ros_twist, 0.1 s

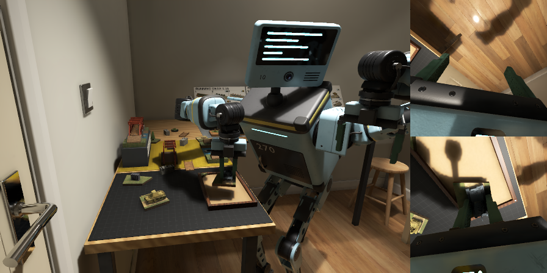R 482 41 84, 0 0 -100, -65 76 0, 29. L 369 394 230, 0 0 -100, 0 100 0, 110. Base. Camera 1068 549 442, -66 -70 -28, -73 68 0

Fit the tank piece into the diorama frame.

right_twist: {linear: {x: -0.051, y: 0.115, z: -0.073}, angular: {x: -0.03, y: 0.01, z: 0.73}}
right_gripper: {position: 0.019}
left_twist: {linear: {x: 0.000, y: 0.000, z: 0.000}, angular: {x: 0.00, y: 0.00, z: 0.00}}
left_gripper: {position: 0.110}
cmd_vel: {linear: {x: 0.000, y: 0.000}, angular: {z: 0.00}}
